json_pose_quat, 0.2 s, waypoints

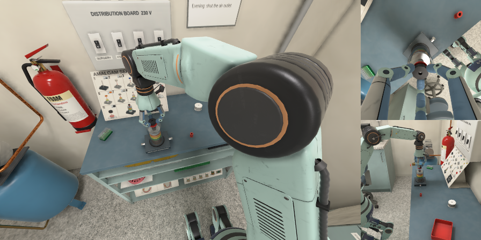R 453 242 184, -1 0 -100, -95 -30 0, 30, tips 0 -23 146, 18 11 146, -21 12 146. Base. Head -11 46. Camera 59 194 573, 68 -14 -72, -20 -98 0
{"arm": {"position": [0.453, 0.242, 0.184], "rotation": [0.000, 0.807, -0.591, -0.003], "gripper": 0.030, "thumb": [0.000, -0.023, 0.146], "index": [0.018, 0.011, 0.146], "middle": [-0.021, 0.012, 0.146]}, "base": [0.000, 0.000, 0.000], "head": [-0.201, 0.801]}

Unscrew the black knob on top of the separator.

{"arm": {"position": [0.454, 0.242, 0.184], "rotation": [-0.001, 0.769, -0.639, -0.001], "gripper": 0.017, "middle": [-0.020, 0.011, 0.146]}, "head": [-0.203, 0.800]}
